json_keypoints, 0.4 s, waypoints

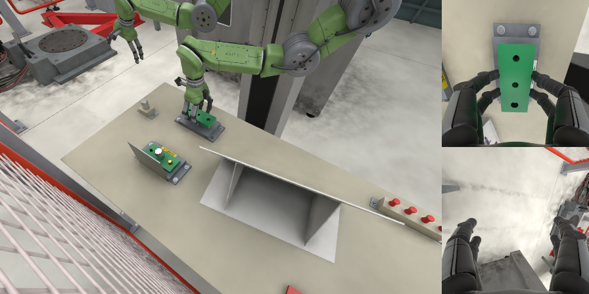R 306 -560 116, 13 -42 -90, 36 -83 43, 126, tips 18 -74 147, 18 74 147, -18 74 147, -18 -74 147. L 298 -36 62, 1 1 -100, -98 -22 -1, 48, tips 18 32 146, 18 -32 146, -18 -32 146, -18 32 146. Base. Camera 633 427 643, -41 -41 -82, -72 69 1
{"right": {"points": [290.7, -509.6, 223.5, 280.2, -499.1, 83.8, 332.5, -619.9, 147.3], "thumb": [18.4, -73.9, 146.6], "index": [18.4, 73.8, 146.7], "middle": [-18.4, 73.8, 146.7], "ring": [-18.4, -73.8, 146.7]}, "left": {"points": [297.0, -36.9, 182.3, 264.6, -43.1, 62.1, 330.7, -28.4, 62.6], "thumb": [18.1, 31.7, 146.0], "index": [18.4, -32.0, 146.1], "middle": [-18.4, -32.0, 146.4], "ring": [-18.4, 31.6, 146.2]}, "base": [0.0, 0.0, 0.000]}

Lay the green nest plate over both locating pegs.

{"right": {"points": [290.5, -509.4, 223.6, 280.1, -499.2, 83.9, 332.4, -619.9, 147.5], "thumb": [18.4, -73.8, 146.7], "index": [18.4, 73.6, 146.7], "middle": [-18.4, 73.6, 146.7], "ring": [-18.4, -73.6, 146.7]}, "left": {"points": [296.9, -37.2, 171.8, 272.0, -41.9, 51.6, 323.2, -30.5, 52.0], "thumb": [18.1, 9.6, 139.1], "index": [18.4, 0.0, 135.2], "middle": [-18.4, 1.0, 134.4], "ring": [-18.4, -0.4, 135.2]}}
